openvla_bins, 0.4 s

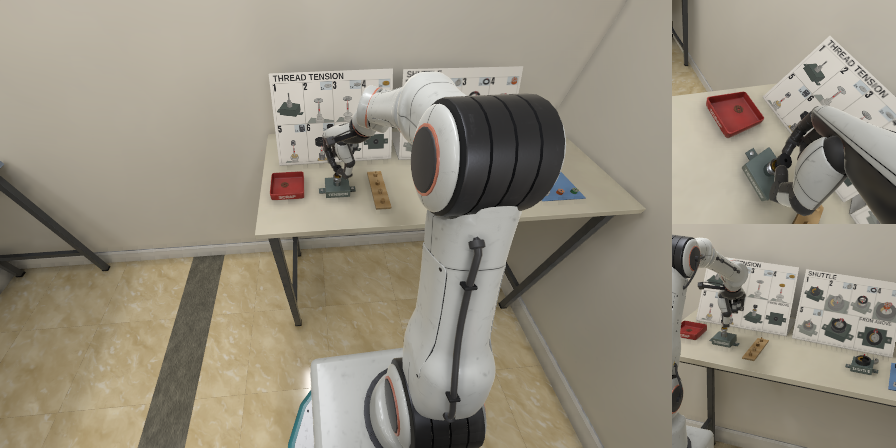R 5 -169 873, 0 64 76, -50 -66 55, 10, tips 24 43 154, 25 83 156, 9 64 90, -15 60 80, -31 59 72. Camera 642, 0 -64 -77

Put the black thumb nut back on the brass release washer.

128 127 127 128 138 140 22 127 119 131 127 136 131 128 128 128 128 127 128 128 128 128
